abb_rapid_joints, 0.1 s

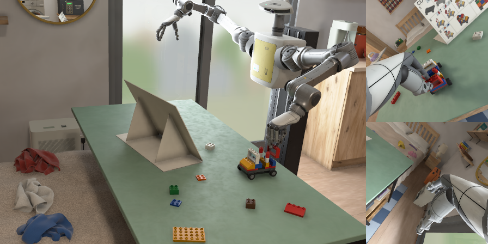R joints 67 106 -50 103 -81 68 -160, 510 -445 332, 0 0 -100, 100 0 0, 104, tips 9 -10 133, 25 112 135, 6 113 135, -11 113 131. L joints 43 106 -67 85 121 -30 -17, 501 749 113, 5 1 -100, -100 -3 -5, 2, tips 16 -38 134, 17 -63 136, 7 -49 68, -11 -46 60. Torso joints 640. Base. Camera 1443 2004 749, -37 -86 -34, -92 38 6
T_ROB_R: MoveAbsJ [67.2,105.6,-49.8,102.7,-81.4,68.0,-160.0], vmax, fine, tool0;
T_ROB_R: g_MoveTo 103.7;
T_ROB_R: Set_thumb [8.8,-10.0,133.1];
T_ROB_R: Set_index [24.9,112.3,134.9];
T_ROB_R: Set_middle [6.5,112.7,135.3];
T_ROB_R: Set_ring [-11.4,113.1,131.3];
T_ROB_L: MoveAbsJ [43.2,105.9,-67.4,85.4,120.5,-29.7,-17.3], vmax, fine, tool0;
T_ROB_L: g_MoveTo 1.8;
T_ROB_L: Set_thumb [16.4,-37.6,133.9];
T_ROB_L: Set_index [17.3,-62.6,135.6];
T_ROB_L: Set_middle [6.9,-48.5,67.8];
T_ROB_L: Set_ring [-10.9,-46.4,60.0];
Set_torso [639.6];
Set_base [0.0,0.0,0.0];

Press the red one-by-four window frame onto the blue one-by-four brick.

T_ROB_R: MoveAbsJ [67.2,105.5,-49.8,102.6,-81.5,68.0,-160.0], vmax, fine, tool0;
T_ROB_R: Set_thumb [8.8,-9.9,133.1];
T_ROB_R: Set_index [24.9,112.2,134.9];
T_ROB_R: Set_middle [6.5,112.7,135.4];
T_ROB_R: Set_ring [-11.4,113.0,131.4];
T_ROB_L: MoveAbsJ [43.5,104.9,-67.2,84.9,119.0,-30.1,-16.6], vmax, fine, tool0;
T_ROB_L: g_MoveTo 0.0;
T_ROB_L: Set_thumb [20.4,-69.6,119.9];
T_ROB_L: Set_index [23.7,-29.8,118.7];
T_ROB_L: Set_middle [6.9,-48.2,67.4];
T_ROB_L: Set_ring [-10.9,-46.2,60.1];
